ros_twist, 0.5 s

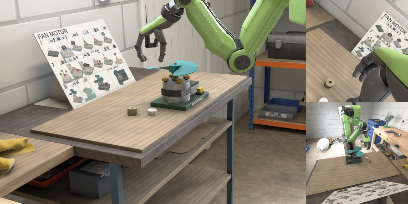R 487 -266 197, 1 0 -100, 87 -49 1, 44, tips 15 18 124, 24 76 125, 6 77 125, -10 40 66. Base. Camera 654 1189 491, -11 -95 -29, -99 12 -4

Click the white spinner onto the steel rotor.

twist: {linear: {x: 0.009, y: 0.011, z: -0.124}, angular: {x: 0.00, y: 0.00, z: 0.13}}
gripper: {position: 0.044}
thumb: {thumb_x: 0.000, thumb_y: 0.000, thumb_z: 0.000}
index: {index_x: 0.000, index_y: 0.000, index_z: 0.000}
middle: {middle_x: 0.000, middle_y: 0.000, middle_z: 0.000}
ring: {ring_x: 0.000, ring_y: 0.000, ring_z: 0.000}
cmd_vel: {linear: {x: 0.000, y: 0.000}, angular: {z: -0.002}}
